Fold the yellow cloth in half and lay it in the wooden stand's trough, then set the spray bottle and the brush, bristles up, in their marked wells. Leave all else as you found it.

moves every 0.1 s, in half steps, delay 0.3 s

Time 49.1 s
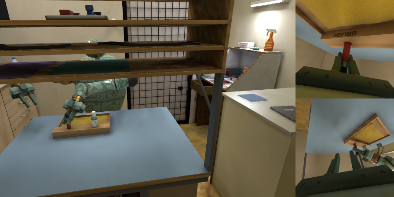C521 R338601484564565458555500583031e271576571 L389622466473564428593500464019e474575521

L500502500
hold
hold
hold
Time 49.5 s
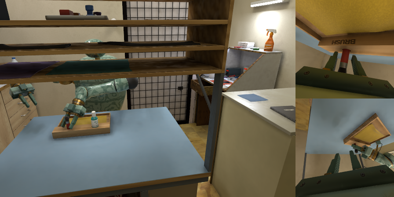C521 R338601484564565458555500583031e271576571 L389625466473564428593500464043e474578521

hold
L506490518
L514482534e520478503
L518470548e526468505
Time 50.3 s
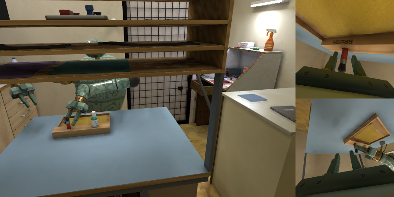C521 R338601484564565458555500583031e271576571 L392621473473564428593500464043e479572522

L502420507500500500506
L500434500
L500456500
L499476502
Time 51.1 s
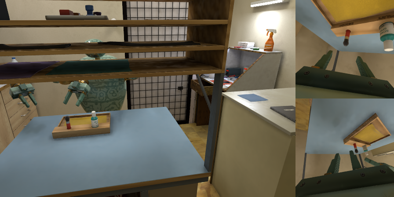C521 R338601484564565458555500583031e271576571 L394597479473564429593500464075e481557526

hold
hold
hold
hold
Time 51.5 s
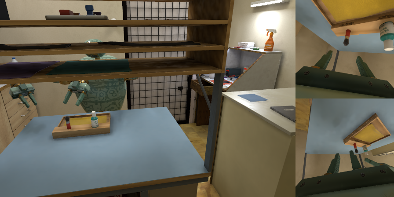C521 R338601484564565458555500583031e271576571 L394597479473564429593500464075e481557526

hold
hold
hold
hold
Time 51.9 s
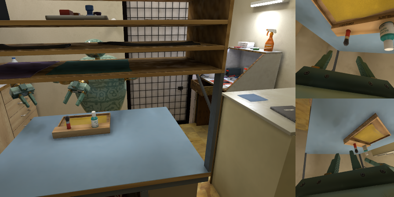C521 R338601484564565458555500583031e271576571 L394597479473564429593500464075e481557526

done
